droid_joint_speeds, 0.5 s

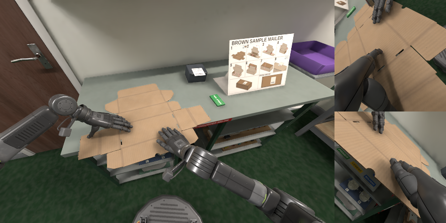R joints 25 26 -59 131 6 -78 37, 343 -1 813, 15 9 -99, 83 53 17, 30, tips 56 104 74, 27 144 97, 4 154 102, -18 145 97, -39 120 88. L joints 32 65 -33 108 89 -74 -45, 395 301 842, -3 12 -99, -29 95 12, 96, tips 17 31 114, 26 -143 97, 1 -155 100, -18 -145 97, -38 -123 85. Torso joints 271. Base. Head 3 45. Camera 98 5 1358, 66 4 -75, 6 -100 0

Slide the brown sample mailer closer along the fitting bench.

[-0.08, -0.17, -0.13, 0.04, -0.35, -0.24, 0.20, 0.84, 0.000, 0.000, 0.000, 0.000, 0.000, 0.000, 0.000, 0.000, 0.000, 0.000, 0.000, 0.000, 0.000, 0.000, 0.000, 0.15, -0.12, -0.04, -0.21, 0.05, -0.18, -0.31, 0.00, 0.000, 0.000, 0.000, 0.000, 0.000, 0.000, 0.024, -0.008, -0.004, 0.000, 0.000, 0.000, 0.000, 0.000, 0.000, -0.002, 0.000, 0.000, 0.000, 0.00, 0.00]
